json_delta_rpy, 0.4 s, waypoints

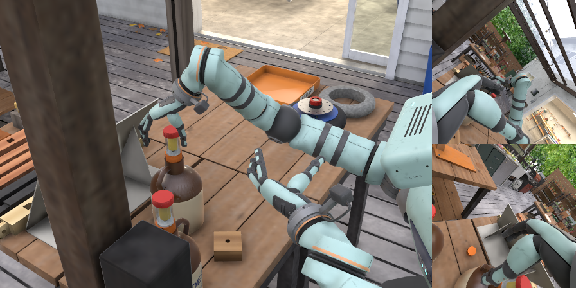R 689 -253 336, 0 0 -100, 99 -12 0, 70, tips 12 -3 105, 18 80 106, 4 80 105. L 458 10 467, -30 -94 17, -94 32 9, 81, tips 13 10 103, 18 -89 104, 3 -89 105. Base. Camera 559 635 898, 2 -84 -54, -100 0 -2

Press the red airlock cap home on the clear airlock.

{"done": true}
